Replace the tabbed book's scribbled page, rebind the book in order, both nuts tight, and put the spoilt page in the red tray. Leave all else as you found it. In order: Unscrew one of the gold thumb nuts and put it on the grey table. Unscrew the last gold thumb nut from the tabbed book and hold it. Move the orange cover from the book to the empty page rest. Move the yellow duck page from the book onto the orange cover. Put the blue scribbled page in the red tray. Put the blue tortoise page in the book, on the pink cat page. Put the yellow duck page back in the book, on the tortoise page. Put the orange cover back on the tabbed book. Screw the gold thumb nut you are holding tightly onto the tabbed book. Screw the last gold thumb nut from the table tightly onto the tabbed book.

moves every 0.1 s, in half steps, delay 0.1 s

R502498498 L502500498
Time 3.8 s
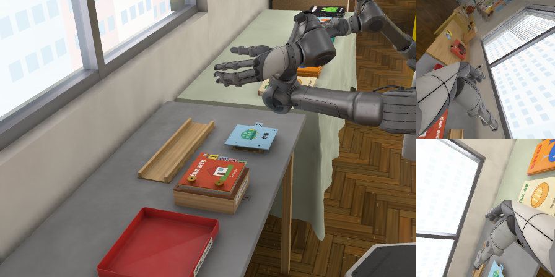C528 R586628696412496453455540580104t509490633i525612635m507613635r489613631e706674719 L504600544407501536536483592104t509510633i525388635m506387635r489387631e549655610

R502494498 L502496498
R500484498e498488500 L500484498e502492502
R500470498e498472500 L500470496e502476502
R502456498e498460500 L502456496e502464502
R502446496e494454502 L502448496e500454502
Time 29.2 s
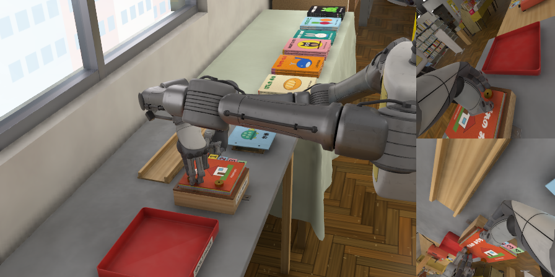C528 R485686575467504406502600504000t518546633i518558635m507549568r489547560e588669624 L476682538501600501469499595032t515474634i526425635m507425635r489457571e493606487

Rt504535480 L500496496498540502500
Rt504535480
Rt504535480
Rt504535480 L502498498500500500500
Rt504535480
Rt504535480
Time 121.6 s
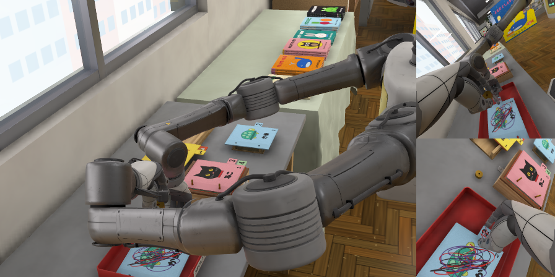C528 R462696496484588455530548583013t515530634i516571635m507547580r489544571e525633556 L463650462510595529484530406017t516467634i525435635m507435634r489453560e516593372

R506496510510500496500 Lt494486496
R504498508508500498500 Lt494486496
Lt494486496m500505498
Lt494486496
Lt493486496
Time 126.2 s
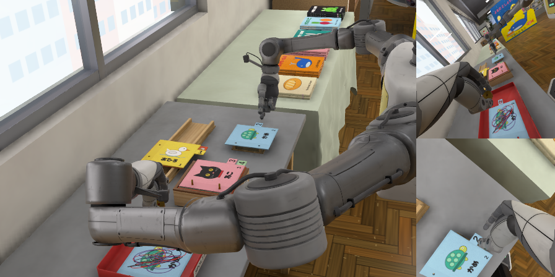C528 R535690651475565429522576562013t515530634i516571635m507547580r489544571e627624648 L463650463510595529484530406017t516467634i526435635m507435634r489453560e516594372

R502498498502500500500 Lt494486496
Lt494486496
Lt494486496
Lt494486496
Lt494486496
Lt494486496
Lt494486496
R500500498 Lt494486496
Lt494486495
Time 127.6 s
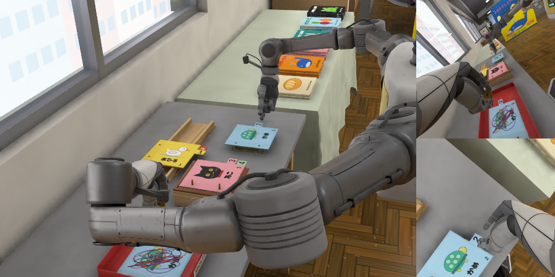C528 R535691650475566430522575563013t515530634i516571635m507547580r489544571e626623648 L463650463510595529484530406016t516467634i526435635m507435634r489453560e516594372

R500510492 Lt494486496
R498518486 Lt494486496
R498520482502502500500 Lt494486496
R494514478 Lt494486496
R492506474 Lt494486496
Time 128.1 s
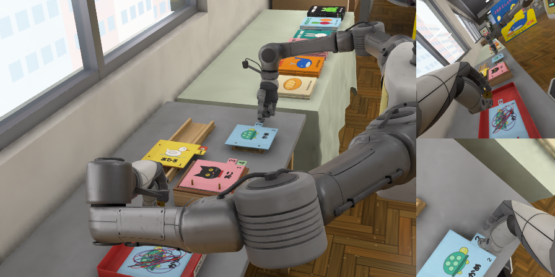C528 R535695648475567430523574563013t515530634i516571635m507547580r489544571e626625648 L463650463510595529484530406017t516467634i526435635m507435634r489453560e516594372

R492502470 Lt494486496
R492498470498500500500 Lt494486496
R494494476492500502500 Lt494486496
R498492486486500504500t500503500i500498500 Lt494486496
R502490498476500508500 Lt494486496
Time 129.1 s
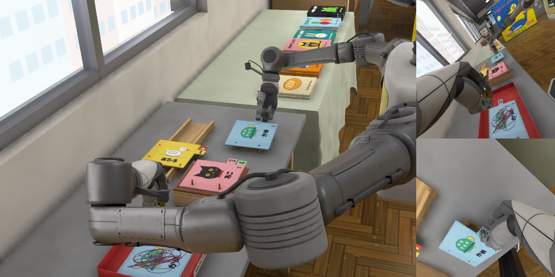C528 R533692642468534412512594532000t518544631i518558632m507547576r489544568e627634646 L463650463510595529484530406016t516467634i526435635m507435634r489453560e516594372

R502498504468500512500t503528486i505475487m500500497r500500497 Lt494486496
R502498502478500508500t503528485i505474486m500500497r500500497 Lt494486496
Rt503529485m500500497r500501497 Lt494486496
Rt503530484i505473485m500500497r500501497 Lt494486496
Rt503531484m500500497r500501497 Lt494486496
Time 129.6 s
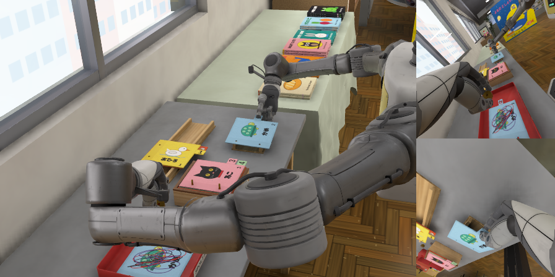C528 R533690643466512407504599512000t518544631i519557632m507547572r489544563e624643644 L463650463510595529484530406017t516467634i526435635m507435634r489453560e516594372

Rt503531484m500500497r500501498 Lt494486496
Rt503531484m500501498 Lt494486496
Rt503530484i505473485m500501498r500502499 Lt494486496
R502496498t503530484 Lt494486496
R502486498t503530484 Lt494486496
R502472498t503530484 Lt494486496
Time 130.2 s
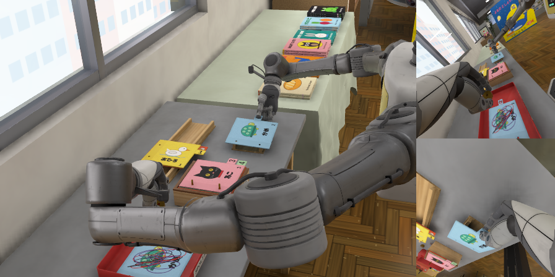C528 R533690643466513407504599512000t518544632i518557632m507549568r489547560e624643644 L463650463510595529484530406017t516467634i526435635m507435634r489453560e516594372

R502456498t503531484 Lt494486496
R502450498t503531484 Lt494486495
R502456498t503531483 Lt494486495
R502468500t504531483 Lt494486496
R502484500t504531483 Lt494487496
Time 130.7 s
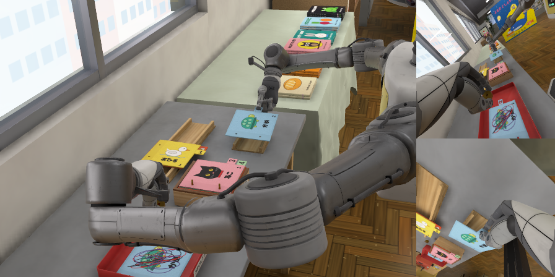C528 R533681643466513407504599512000t518544632i518557632m507549568r489547560e626638645 L463650463510595529484530406016t516467633i526435635m507435634r489453560e516594372

Rt503531483 Lt494487496
Rt503531483 Lt494486496
Rt503531483 Lt494486496
Rt503531483 Lt494486496
Rt503531483 Lt494486496
R500496494t503531483 Lt494486496
R494496482498500500500t503531483 Lt494486496
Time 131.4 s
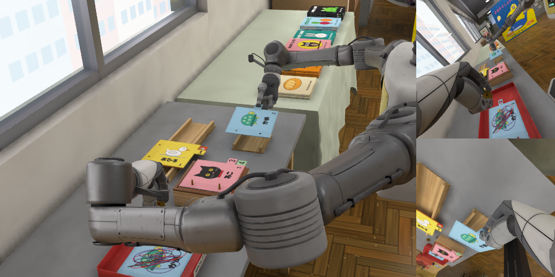C528 R533679643466513407504599512000t518544632i518557632m507549568r489547560e626637646 L463650463510595529484530406017t516467634i526435635m507435634r489453560e516594372

R486492466t503531483 Lt494486496
R476490442496500500500t503531483 Lt494486496
R466486420496502500500t503531483 Lt494486496
R459486404494502500500t503531483 Lt494486496
R455484398494502500500t503531483 Lt494486496
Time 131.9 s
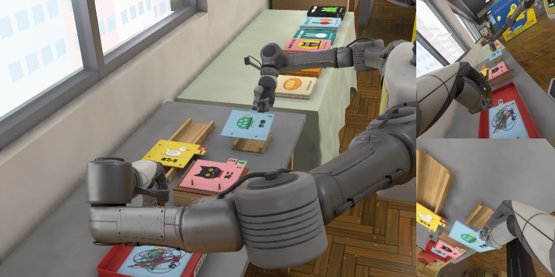C528 R527678629466510407505599509000t518544632i518557632m507549568r489547560e625640645 L463650463510595529484530406017t516467634i526435635m507435634r489453560e516594372

R455484396494500500500t503531483 Lt494486496
R453486396494500500500t503531483 Lt494486496
R453490394492502500500t503531483 Lt494486496
R453496394492502502500t503531483 Lt494486496
R453498394494502502500t503531483 Lt494486495
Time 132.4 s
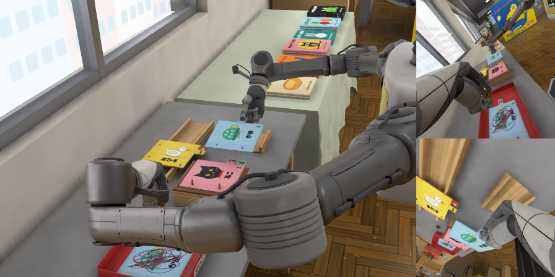C528 R516675606465506406505600504000t518544632i518557632m507549568r489547560e619644644 L463650463510595529484530406017t516467634i526435635m507435634r489453560e516594372

R453500394494500502500t503531483 Lt494486495i499508497
R453498394494500504500t503531483 Lt494486496
R457502400494502504500t503531483 Lt494487496
R464506416494502502500t503531483 Lt494486496i498507498
R474512438t503531483 Lt494486496
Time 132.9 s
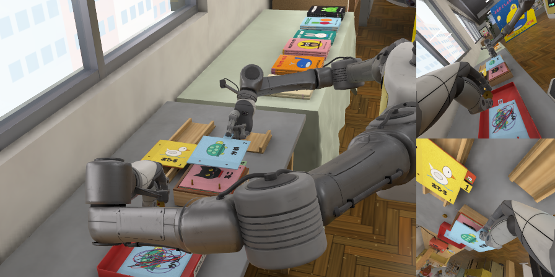C528 R503675579465500406503600499000t518544632i518557632m507549568r489547560e607653639 L463650463510595529484530406016t516468634i526435635m507435634r489453560e516594372

R484520462t503531483 Lt494486496
R494522482498500502500t503531483 Lt494486496
R500518494t503531483 Lt494486496
R502510500t503531483 Lt494486496
R502504500t503531483 Lt494486496
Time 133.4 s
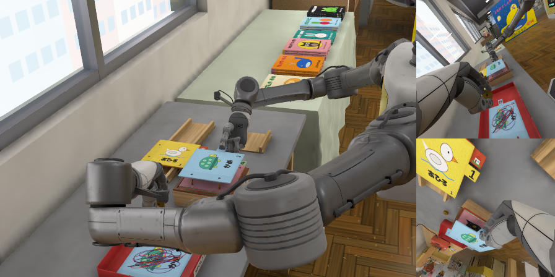C528 R499680569465497406502600496000t518544632i518557632m507549568r489547560e602659635 L463650463510595529484530406017t516467634i526435635m507435634r489453560e516594372

Rt503531483 Lt494486496
R502500500t503531483 Lt494486496
Rt503531483 Lt494486496
Rt503531483 Lt494486496
Rt503531483 Lt494486496
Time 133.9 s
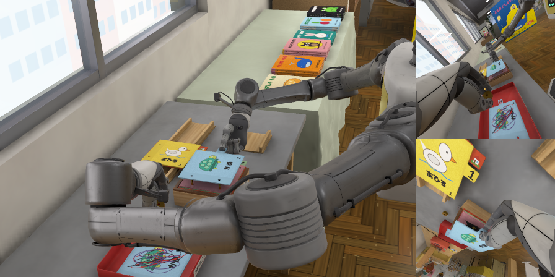C528 R499680569465497406502600496000t518544632i518557632m507549568r489547560e602659635 L463650463510595529484530406017t516467634i526435635m507435634r489453560e516594372

Rt503531483 Lt494486496
Rt503531483 Lt494486496
R502498502t503531483 Lt494486496
Rt503531483 Lt494486496
Rt503531483 Lt494486496
Rt503531483 Lt494486496
Rt503531483 Lt494486496
Rt503531483 Lt494486496
Rt503531483 Lt494486496
R504500500t503531483 Lt494486496
R504504500500502500500t503531483 Lt494486496
R504508502t503531483 Lt494486496
R502512500t503531483 Lt494486496
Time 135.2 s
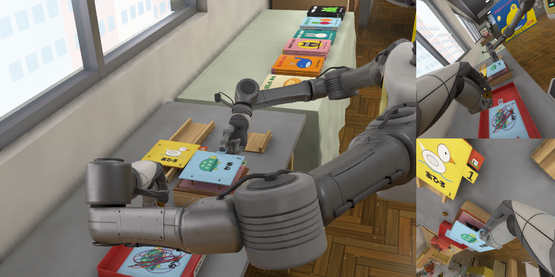C528 R499681570464498407502600497000t518544632i518557632m507549568r489547560e602659635 L463650463510595529484530406017t516467634i526435635m507435634r489453560e516594372

R502514500t503531483 Lt494486496
R502514500t503531483 Lt494486496
R502514500t503531483 Lt494486496
R502514500t503531483 Lt494486496
R502516500t503531483 Lt494486496
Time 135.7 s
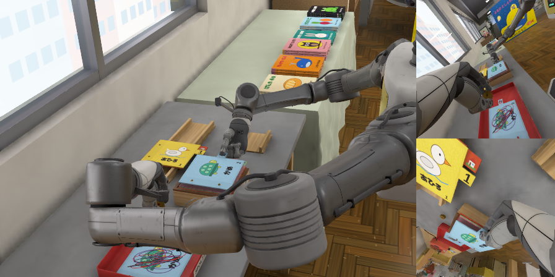C528 R499686570464497407502600496000t518544632i518557632m507549568r489547560e603661634 L463650463510595529484530406017t516467634i526435635m507435634r489453560e516594372

R502514500500500498500t503531483 Lt494486496
R502510500t503531483 Lt494486496
R502504500t503531483 Lt494486496
Rt503531483 Lt494486496
Rt503531483 Lt494486496
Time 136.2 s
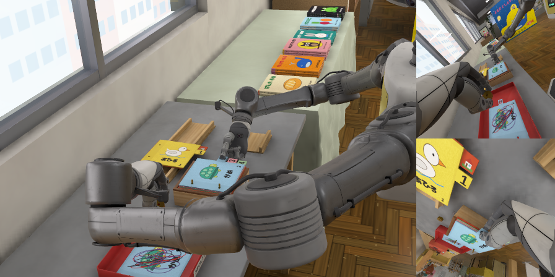C528 R499688570464498407503600496000t518544632i518557632m507549568r489547560e603662633 L463650463510595529484530406017t516467634i526435635m507435634r489453560e516594372

Rt503531483 Lt494486496
Rt502528486i505476487 Lt494486496
Rt501514494i502489495 Lt494486496
Rt500499500i500500501 Lt494486496
Ri500501500 Lt494486496
Lt494486496
Rt500500499i500501499 Lt494486496
Rt500499500i500501500 Lt494486496
Rt500497500i500504500 Lt494486496
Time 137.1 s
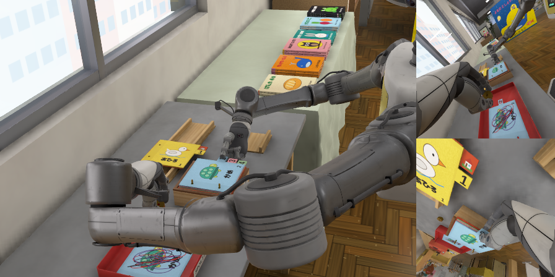C528 R499688570464498407503600496000t517541632i518559633m507549568r489547560e603662633 L463650463510595529484530406017t516467634i526435635m507435634r489453560e516594372

Lt494486496
R504498506502500500500 Lt494486496
R506498512508498500500t499496501i499503501m500499505r500498504 Lt494486496
R508494524516496498500t499495501i499504502r500497507 Lt494486496
R510488536524496496500t499495501i499504502m499499508r500497507 Lt494486496
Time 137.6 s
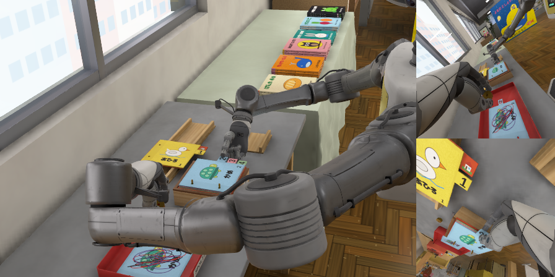C528 R500688571465501406503600500002t516537633i518564633m507548570r489546562e603661634 L463650463510595529484530406017t516467634i526435635m507435634r489453560e516594372

R512474546532498494500t499496501i499503501m499500505r500499506 Lt494486496
R516460548536500492500t499497501i499503501m499501504r500499504 Lt494486496
R514452542532512488500t499497501i499503501m500500502r500500503 Lt494486496
R508452534526526488500m500500502 Lt494486496
R502466524518544488500t500499500i500501500m500500502 Lt494486496
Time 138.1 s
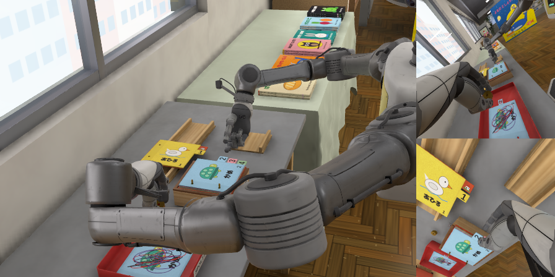C528 R502681583462529412512596526011t515531634i516570636m507547577r489543571e602644642 L463650463510595529484530406017t516467634i526435635m507435634r489453560e516594372

R496480514510558490500m500500502 Lt494486496
R494492508504566492500m500500502 Lt494486496
R492498506502570494500m500500502 Lt494486496
R490500504502572494500 Lt494486496
R488500502502572492500 Lt494486496
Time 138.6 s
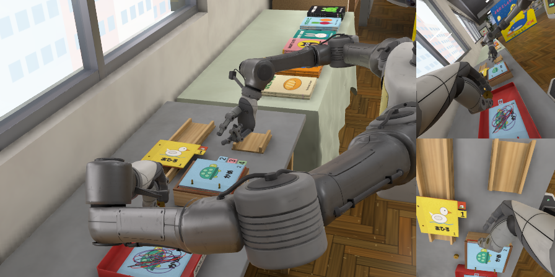C528 R499679587425538446533592520012t515531634i517571636m507547580r489544571e605634645 L463650463510595529484530406017t516467634i526435635m507435634r489453560e516594372

R486498500502572492500 Lt494486496
R486498500502572492500 Lt494486496
R484498502502572492500 Lt494486496
R484500502502572492500 Lt494486496
R482508502502564488500 Lt494486496
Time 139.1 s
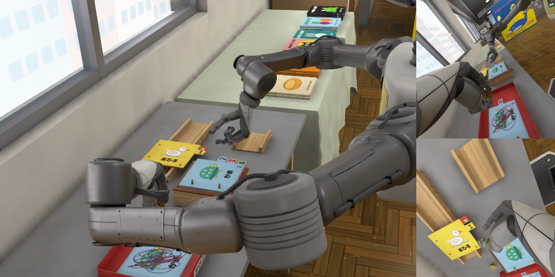C528 R494679590411544506544590494012t515531634i517571636m507547580r489544571e589635641 L463650463510595529484530406017t516467634i526435635m507435634r489453560e516594372

R482518502500552480500 Lt494486496
R484530504496534474500 Lt494486496
R486538504492520470500 Lt494486496
R490536506492508474500 Lt494486496
R494526504492502480500 Lt494486496
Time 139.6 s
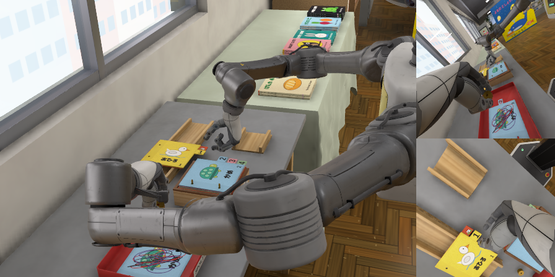C528 R490686592426561528557579478012t515531634i517571636m507547580r489544571e576639635 L463650463510595529484530406017t516467634i526435635m507435634r489453560e516594372

R498514502 Lt494486496
R500504502498500496500 Lt494486496
Lt494486496
Lt494486496
Lt494486496
Lt494486496
Lt494486496
R502502500 Lt494486496
R500510502 Lt494486496
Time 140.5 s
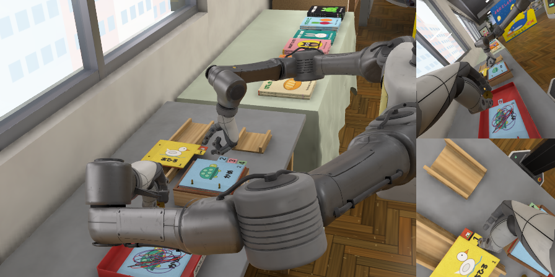C528 R489689592430567526562574476012t515531634i517571636m507547580r489544571e573640632 L463650463510595529484530406017t516467634i526435635m507435634r489453560e516594372

R494518504 Lt494486496
R490524506 Lt494486496
R484520508500500500500 Lt494486496
R480512510 Lt494486496
R476504510 Lt494486496
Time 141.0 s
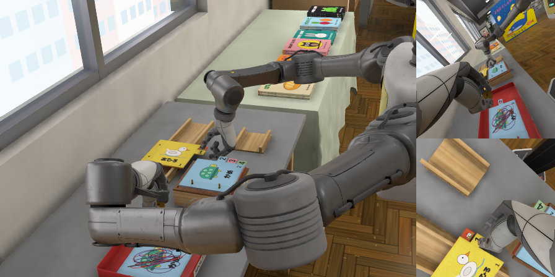C528 R487694593430567526562574476012t515531634i517571636m507547580r489544571e572642631 L463650463510595529484530406017t516467634i526435635m507435634r489453560e516594372

R474500510 Lt494486496
R476496510502500504500 Lt494486496
R484494506504500510500t500501500i500499500 Lt494486496
R496490504508500520500t500503499i500496499 Lt494486496
R506488502512500530500t500501500i500499500 Lt494486496
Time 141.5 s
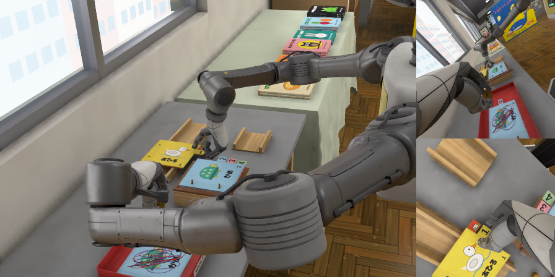C528 R480694596429565527561576477012t515531634i517571636m507547580r489544571e570642630 L463650463510595529484530406017t516467634i526435635m507435634r489453560e516594372

R512488498514500538500t500504499i500496499 Lt494486496
R514492496516500544500t501511497i502489497m500500498r500500498 Lt494486496
R512494496516500546500t502521493i503479492m500500496r500500497 Lt494486496
R512496498516500546500t503528488i505472487r500500497 Lt494486496
R510498498512500538500t502522490i504479490m500500497r500500497 Lt494486496
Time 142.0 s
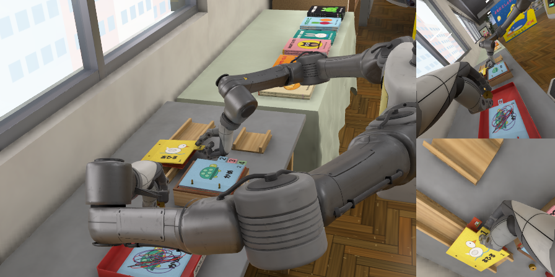C528 R481691596412534534532594488000t517542631i518559632m507547578r489544569e579644634 L463650463510595529484530406017t516467634i526435635m507435634r489453560e516594372

R508500498510500528500t502527486i505475486m500500497r500500497 Lt494486496
R504498500506500516500t502527486m500500497r500500497 Lt494486496
Rt503528486i506474486m500500497r500501497 Lt494486496
Rt503529486m500500497r500501497 Lt494486496
Rt503529485i505473485m500500497r500501497 Lt494486496
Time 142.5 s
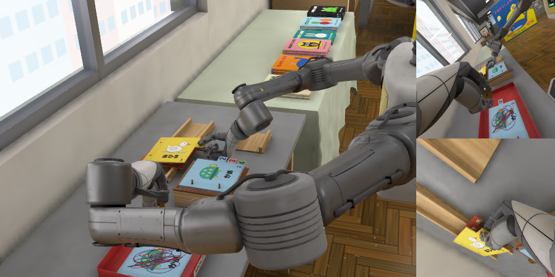C528 R482690595407512535511599496000t518544631i518557632m507547573r489544565e584649634 L463650463510595529484530406017t516467634i526435635m507435634r489453560e516594372

Rt503530485m500500497r500501497 Lt494486496
Rt503530484m500500497 Lt494486496
Rt503530484i505472484m500501497r500501499 Lt494486496
R504492500t503530484 Lt494486496
R504480500t503529485 Lt494486496
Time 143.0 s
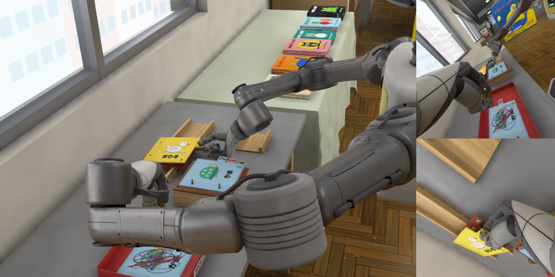C528 R482690595407512535512599496000t518544631i519557633m507548568r489546561e584649634 L463650463510595529484530406017t516467634i526435635m507435634r489453560e516594372

R502464500t503530484 Lt494486496
R502452502t503530484 Lt494486496
R502452502t503530484 Lt494486496
R502462500t503530484 Lt494486496
R500478500t503530484 Lt494486496
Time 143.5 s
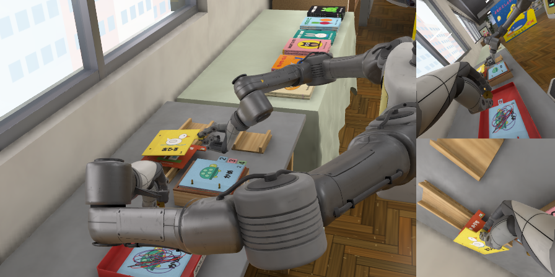C528 R482681595407513535512599495000t518544632i519556633m507549568r489546561e583645636 L463650463510595529484530406017t516467634i526435635m507435634r489453560e516594372

R500490500t503530484 Lt494486496
Rt503530484 Lt494486496
Rt503530484 Lt494486496
Rt503530484 Lt494486496
Rt503530484 Lt494486496
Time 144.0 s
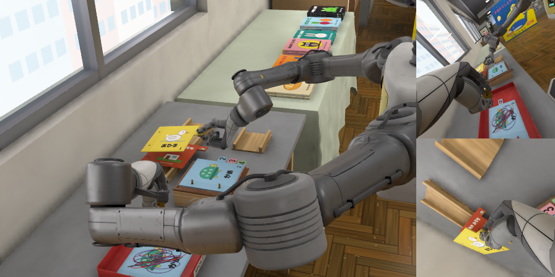C528 R482679595407512535512599496000t518544632i519556633m507549568r489546561e582643636 L463650463510595529484530406017t516467634i526435635m507435634r489453560e516594372

Rt503530484 Lt494486496
R504494500500494500500t503530484 Lt494486496
R506490496498486498500t503530484 Lt494486496
R510480492498472492500t503530484 Lt494486496
R514472488496456488500t503530484 Lt494486496
R516464486494444484500t503530484 Lt494486496
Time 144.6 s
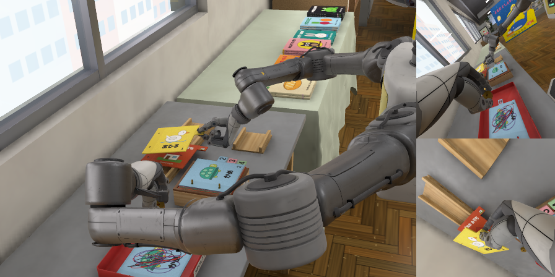C528 R483677594405515526515599496000t518544632i519556633m507549568r489546561e585640638 L463650463510595529484530406017t516467634i526435635m507435634r489453560e516594372

R516460484492438482500t503530484 Lt494486496
R514460480492434484500t503530484 Lt494486496
R512464480492432488500t503530484 Lt494486496
R512478480490432494500t503530484 Lt494486496
R510492478486434502500t503530484i505473484 Lt494486496
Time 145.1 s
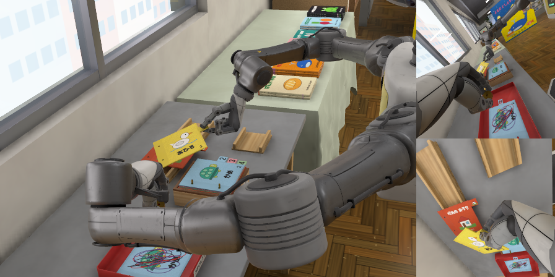C528 R486669587408529474530595502000t518544632i519556633m507549568r489546561e594627644 L463650463510595529484530406017t516467634i526435635m507435634r489453560e516594372

R512508476482434512500t503530484 Lt494486496
R512520474480434518500t503530484 Lt494486496
R510528474480436520500t503530484 Lt494486496
R510530472478438520500t503530484 Lt494486496
R508530474480446518500t503530484 Lt494486496
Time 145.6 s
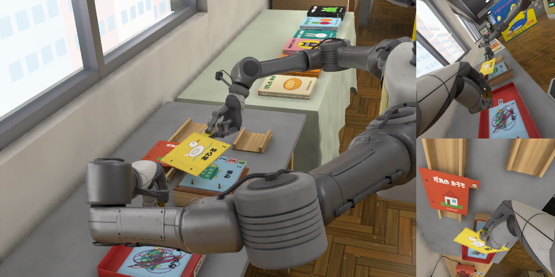C528 R490671578437516424520598504000t518544632i519556633m507549568r489546561e598638643 L463650463510595529484530406017t516467634i526435635m507435634r489453560e516594372

R508530476486456514500t503530484 Lt494486496
R506530484492470510500t503530484 Lt494486496
R504528490494484506500t503530484 Lt494486496
R502522496498494504500t503530484 Lt494486496
R502514498500498502500t503530484 Lt494486496
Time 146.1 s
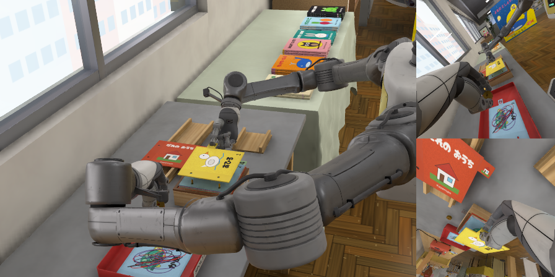C528 R492679572465500406509600497000t518544632i519556633m507549568r489546561e593653636 L463650463510595529484530406017t516467634i526435635m507435634r489453560e516594372

R502508500t503530484 Lt494486496
Rt503530484 Lt494486496
Rt503530484 Lt494486496
Rt503530484 Lt494486496
Rt503530484 Lt494486496
Rt503530484 Lt494486496
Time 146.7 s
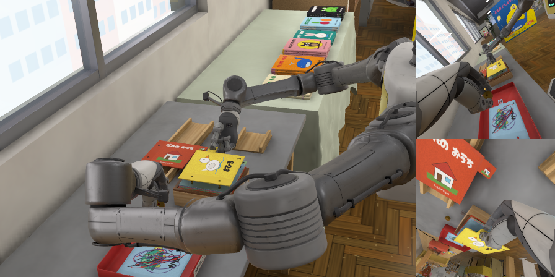C528 R492681572466500406509600497000t518544632i519556633m507549568r489546561e593653636 L463650463510595529484530406017t516467634i526435635m507435634r489453560e516594372

Rt503530484 Lt494486496
Rt503530484 Lt494486496
R502500502498500500500t503530484 Lt494486496
R502504502t503530484 Lt494486496
R504506500496500498500t503530484 Lt494486496
R504508500t503530484 Lt494486496
R502510500498500500500t503530484 Lt494486496
R502512500t503530484 Lt494486496
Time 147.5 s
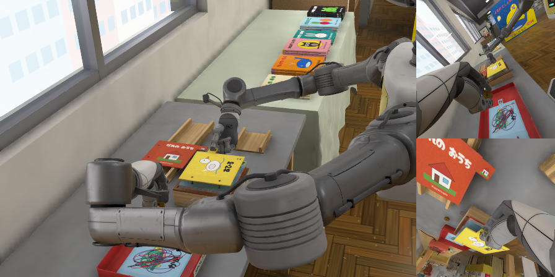C528 R492682573466499406510599495000t518544632i519556633m507549568r489546561e593655635 L463650463510595529484530406017t516467634i526435635m507435634r489453560e516594372

R502514500t503530484 Lt494486496
R502514500t503530484 Lt494486496
R502514500t503530484 Lt494486496
R502510500t503530484 Lt494486496
R502508500t503530483 Lt494486496
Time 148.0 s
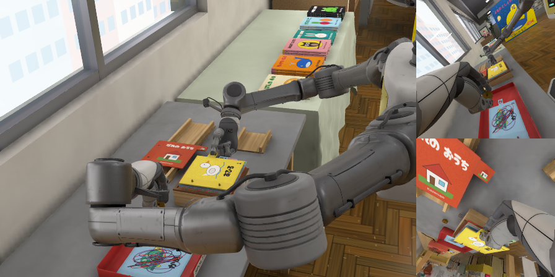C528 R492686573466499406509599495000t518544632i519556633m507549568r489546561e594657634 L463650463510595529484530406017t516467634i526435635m507435634r489453560e516594372

R502504500t503530483 Lt494486496
Rt503530484 Lt494486496
Rt503530484 Lt494486496
Rt503530484 Lt494486496
Rt503527487i505475486 Lt494486496
Rt501513495i502488495 Lt494486496
Rt500499500i501500500 Lt494486496
Ri500501500 Lt494486496
Lt494486496
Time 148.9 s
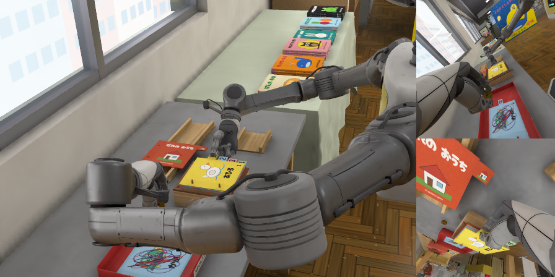C528 R492687573466499406509599495000t517542632i519558633m507549568r489546561e594657634 L463650463510595529484530406017t516467634i526435635m507435634r489453560e516594372

Rt500500499i499501500 Lt494486496
Rt500499500i500501500 Lt494486496
Rt500497500i500503500 Lt494486496
Ri500503500 Lt494486496
Lt494486496
Rt500498500m500500501r500500501 Lt494486496
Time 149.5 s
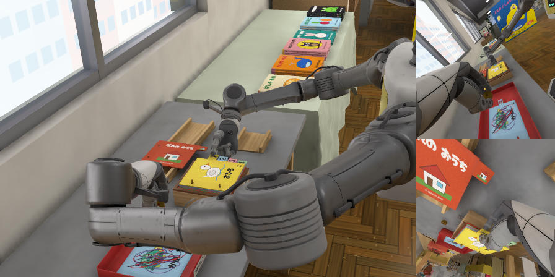C528 R492687573466499406509599495000t517539632i518562633m507549568r489546561e594657634 L463650463510595529484530406017t516467634i526435635m507435634r489453560e516594372

R504498504504500500500t499496501i499503501m500499505r500498505 Lt494486496
R506498512510500502500t499495502i498505502m500499504r500499506 Lt494486496
R508492524518498502500i498505502m500499508r500499506 Lt494486496
R512488536526496502500t499497501i499504501m500500505r500499506 Lt494486496
R514474544534498500500m500500505 Lt494486496
R516460548538502498500 Lt494486496
